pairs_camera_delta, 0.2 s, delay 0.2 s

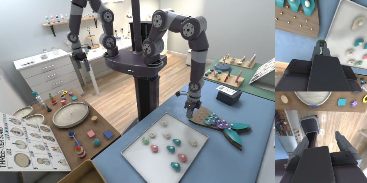R -402 -173 964, 8 81 58, -83 -27 49, 94. L 324 142 808, 7 82 58, -65 47 -59, 12. Base. Camera 1489, -8 -81 -58

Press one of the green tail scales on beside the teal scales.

R: position x=+0 y=+0 z=+0 | L: position x=+93 y=-19 z=+15 rotation rx=+0.4 ry=+2.6 rz=+1.1 grip=-12 | base forward=+0 left=+0 turn_left=+0.0
